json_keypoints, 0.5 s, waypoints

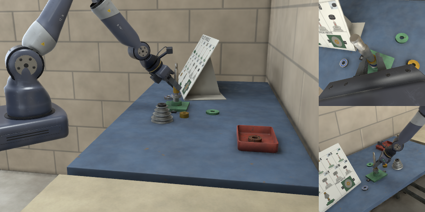R 621 -76 90, 71 -10 -70, -13 -99 1, 25. Base. Camera -176 -1168 382, 53 81 -27, 84 -55 -1
{"arm": {"points": [536.2, -64.4, 173.4, 624.2, -53.8, 89.6, 618.6, -98.1, 89.9]}, "base": [0.0, 0.0, 0.000]}

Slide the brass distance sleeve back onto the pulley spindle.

{"arm": {"points": [536.6, -64.4, 164.8, 625.2, -45.5, 80.2, 617.4, -106.7, 80.9]}, "base": [-0.1, -0.2, 0.000]}
